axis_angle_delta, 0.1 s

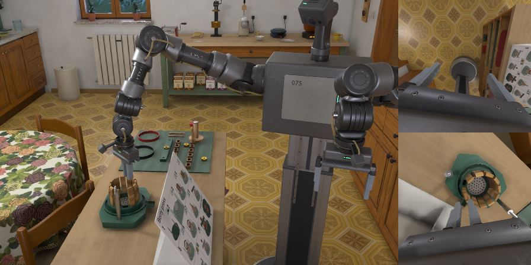R 372 -629 189, 0 0 -100, -48 -88 0, 17. L 538 107 380, 0 0 -100, 0 -100 0, 110. Base. Camera 1434 46 932, -85 -31 -42, -33 94 -2

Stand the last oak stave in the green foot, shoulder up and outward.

right position: 0.4 0.2 0.0; rotation: 0.00 -0.05 1.00 0.2
left position: 0.0 -0.1 0.0
base: 0.0 0.0 -0.2
